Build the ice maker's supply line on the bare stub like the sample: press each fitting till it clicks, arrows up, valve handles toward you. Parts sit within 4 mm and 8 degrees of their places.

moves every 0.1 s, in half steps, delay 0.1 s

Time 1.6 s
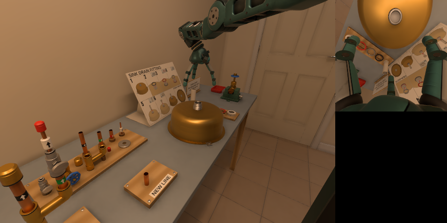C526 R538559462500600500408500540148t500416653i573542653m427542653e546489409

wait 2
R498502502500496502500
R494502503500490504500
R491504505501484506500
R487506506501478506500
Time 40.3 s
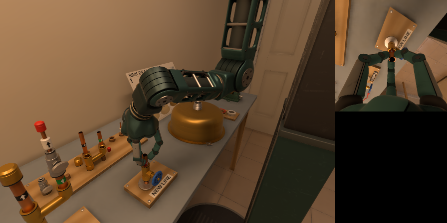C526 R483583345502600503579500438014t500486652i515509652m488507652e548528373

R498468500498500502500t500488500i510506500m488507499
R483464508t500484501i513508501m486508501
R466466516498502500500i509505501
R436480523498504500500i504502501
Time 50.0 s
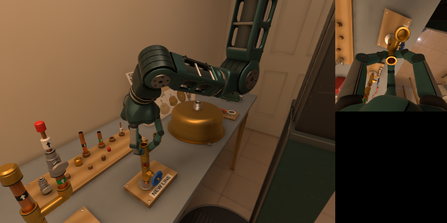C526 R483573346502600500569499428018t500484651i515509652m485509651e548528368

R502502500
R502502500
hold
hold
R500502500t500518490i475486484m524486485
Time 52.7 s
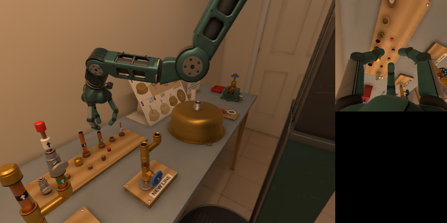C526 R436580389501600499574499433038t500473653i524514653m476514652e515520373

R474532521
R487520508
R494508503
hold
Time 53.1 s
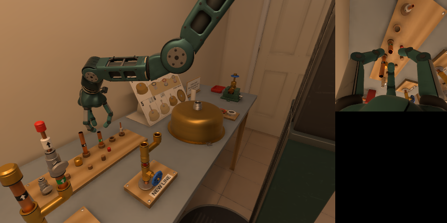C526 R429586395500600499575499434038t500473653i524514653m476514652e507515375

hold
R500518500502500502500t500505500i495497500m504498500
R498536500
R498544498t500505500i495497500m504498500
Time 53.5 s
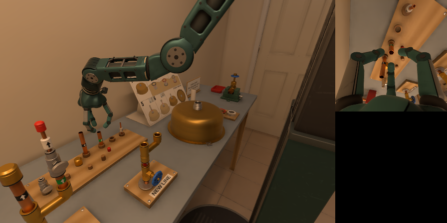C526 R429587395500600500575500434036t500474653i523513653m477513652e507515375

R498536498t500505500i495497500m504497500
R500528500t500505500i495497500m504498500
R500520500t500505500i495497500m504497500
Rt500505500i495497500m504497500
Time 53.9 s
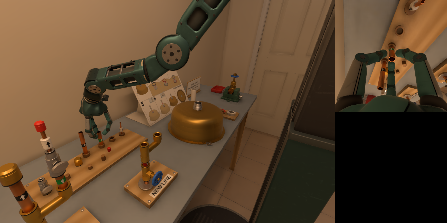C526 R429595395500600500575501434023t500481653i517510653m482510653e503513376

R502504500t500505500i495497500m504497500
Rt500505500i495497500m505497500
Rt500501500i498499499m502499500
Rt500508496i488493493m511494494
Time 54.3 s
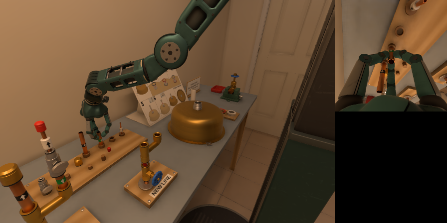C526 R429597395499600500575501434013t500486653i513507654m486508653e503513376

Rt500516490i478488485m520488486
Rt500523486i472484478m527484479
Rt500521487i473484479m526485480
Rt500518490i476486483m523487484
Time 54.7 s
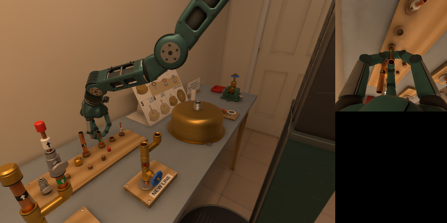C526 R429597395499600500575501434009t500488652i511506652m488507652e503513376

R500498500t500514492i480489487m518489488
R500494500
R500490500
R500482500
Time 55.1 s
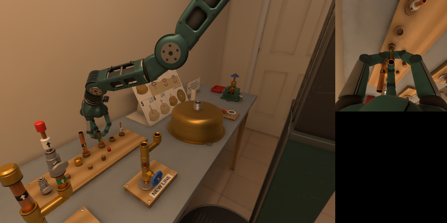C526 R429596395499600500575501434010t500488652i511506652m487507652e503513376

R502474500
R511462493
R526450485
R543444475t500515491i479488486m520488487
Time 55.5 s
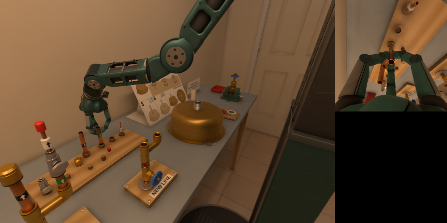C526 R430590394499600500575501434010t500488652i511506652m487507652e507515375

R557442467t500518490i477487484m523487485
R566440460t500520488i474485481m525486482
R574438457i473485480m526485481
R577438455t500520488
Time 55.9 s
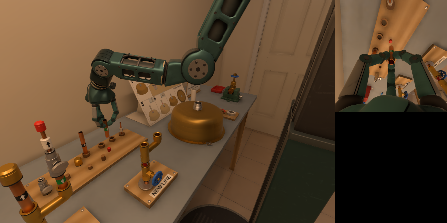C526 R442577387499600500575501434009t500488652i511506652m488507652e520522372

R581440453
R583440452
R583442452
R583444450
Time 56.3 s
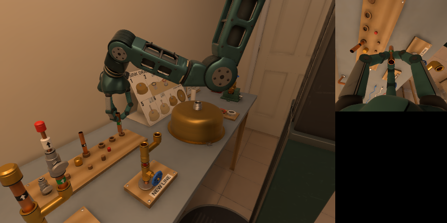C526 R459565377499600501575501434009t500488652i511506652m488507652e535526369

R585446450
R585450450
R585452450
R581460453
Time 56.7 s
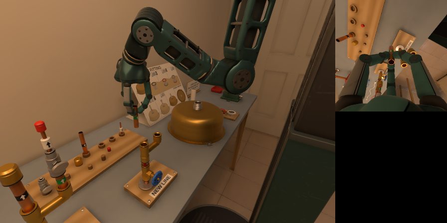C526 R477554367499600501575501434009t500488652i511506652m488507652e546528369

R573470455
R554486466
R536500478
R517506488
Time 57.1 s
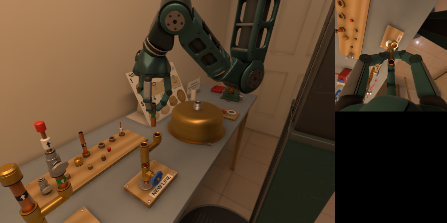C526 R490549359499600500575501434009t500488652i511506652m488507652e553528371

R508504495
hold
hold
hold
R500510500498500500500
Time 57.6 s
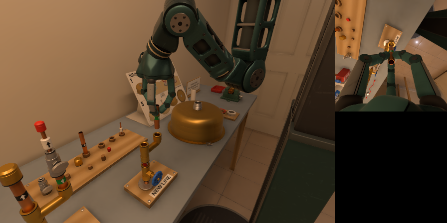C526 R492550358499600500575501434009t500488652i511506652m488507652e555528372

R500520500496500498500
R500526500
R500526500
R500524502
